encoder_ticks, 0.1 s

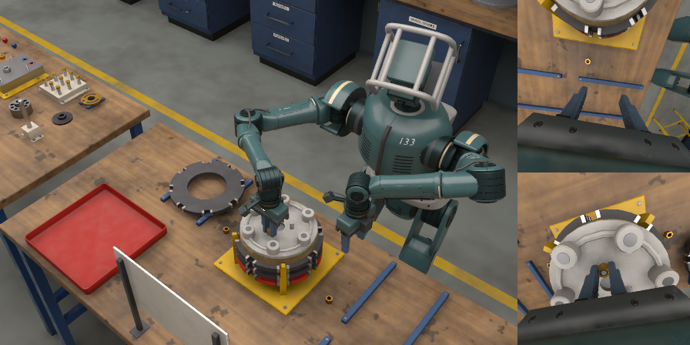R joints 93 33 -84 89 -88 97 -121, 502 -145 181, 0 0 -100, -5 -100 0, 18. L joints 129 26 -118 104 -58 75 150, 421 91 232, 0 1 -100, -100 9 0, 58. Torso joints 360. Base. Camera 1380 627 1490, -54 -50 -68, -65 76 -3
3102,2425,1093,3066,1046,3156,675,18,3511,2339,705,3226,1387,2907,3757,58,360,0,0,2048

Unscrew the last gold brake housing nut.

3097,2422,1099,3067,1044,3165,345,0,3512,2339,705,3227,1387,2907,3757,58,360,0,0,2048
